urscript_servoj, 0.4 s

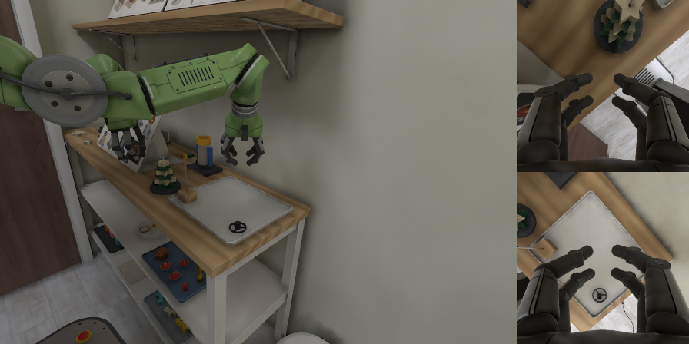R joints 20 -27 84 48 58 -113 66, 522 -262 158, 30 27 -91, 70 -71 2, 24, tips 18 -20 146, 18 20 146, -18 19 146, -18 -20 146. L joints -16 -49 79 73 44 -115 95, 391 83 100, 11 -13 -98, -77 -64 0, 27, tips 18 21 147, 18 -21 147, -18 -21 147, -18 22 147. Torso joints 772. Base. Camera 19 -691 403, 74 54 -40, 61 -79 7
servoj([0.3459, -0.4779, 1.4695, 0.8327, 1.0098, -1.9675, 1.1445]) # right
rq_move(207) # right
set_thumb([0.018, -0.020, 0.146]) # right
set_index([0.018, 0.020, 0.146]) # right
set_middle([-0.018, 0.019, 0.146]) # right
set_ring([-0.018, -0.020, 0.146]) # right
servoj([-0.2777, -0.8580, 1.3713, 1.2686, 0.7625, -2.0035, 1.6507]) # left
rq_move(201) # left
set_thumb([0.018, 0.021, 0.147]) # left
set_index([0.018, -0.021, 0.147]) # left
set_middle([-0.018, -0.021, 0.147]) # left
set_ring([-0.018, 0.022, 0.147]) # left
set_torso([0.772])
set_base([0.000, 0.000, 0.0000])

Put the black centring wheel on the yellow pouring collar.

servoj([0.5159, -0.5286, 1.3580, 0.8554, 1.0294, -1.9688, 0.8334]) # right
rq_move(209) # right
set_thumb([0.018, -0.020, 0.147]) # right
set_index([0.018, 0.020, 0.147]) # right
set_middle([-0.018, 0.020, 0.147]) # right
set_ring([-0.018, -0.020, 0.147]) # right
servoj([-0.2781, -0.8557, 1.3702, 1.2673, 0.7619, -2.0035, 1.6507]) # left
set_index([0.018, -0.022, 0.147]) # left
set_middle([-0.018, -0.022, 0.147]) # left
set_ring([-0.018, 0.022, 0.146]) # left
set_base([0.000, 0.000, -0.0001])
